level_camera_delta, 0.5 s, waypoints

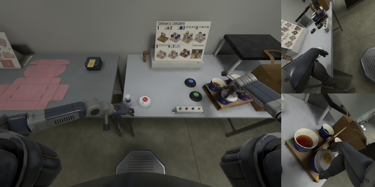R 597 599 399, 6 100 -3, 84 -3 54, 89, tips 15 -7 124, 24 97 125, 6 97 125, -10 42 58, -22 41 53. L -103 638 250, 0 100 -1, -92 0 -40, 96, tips 15 12 123, 23 -105 124, 6 -106 126, -10 -40 66, -22 -39 59. Base. Head 0 56. Camera 722, 0 83 56, 100 0 0

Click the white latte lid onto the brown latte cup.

R498512500500500501485t503531502i499484501m500490500r500501499l500501499 L500500500t500500501i500500500m500500500r500500500l500500500 B500500500
